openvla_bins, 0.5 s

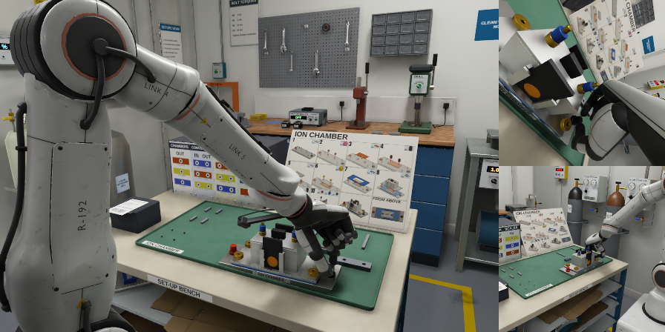R 200 240 809, 44 90 5, 43 -26 87, 8, tips 25 45 154, 26 87 157, 9 62 102, -14 59 91, -30 55 83. Base. Camera 491, -3 -96 -27

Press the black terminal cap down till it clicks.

128 121 125 128 128 128 14 127 129 128 128 127 128 128 128 129 128 127 131 128 128 128 128 128 128
